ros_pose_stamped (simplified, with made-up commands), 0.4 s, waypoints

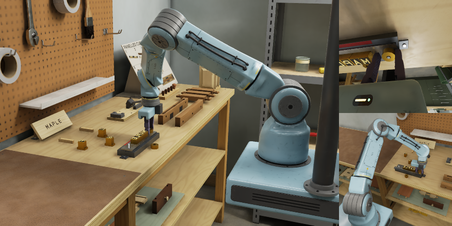R 560 -157 38, -1 0 -100, 6 -100 0, 34. Base. Camera -49 1279 551, 33 -90 -28, -94 -35 1
pose: {position: {x: 0.5598, y: -0.1568, z: 0.0379}, orientation: {x: -0.999, y: -0.032, z: 0.006, w: 0.001}}
gripper: {position: 0.0336}
base: {forward: 0.0000, left: 0.0000, turn_left: 0.000}

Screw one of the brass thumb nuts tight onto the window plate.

pose: {position: {x: 0.5597, y: -0.1567, z: 0.0609}, orientation: {x: -0.999, y: -0.050, z: 0.006, w: 0.001}}
base: {forward: 0.0000, left: -0.0001, turn_left: 0.000}
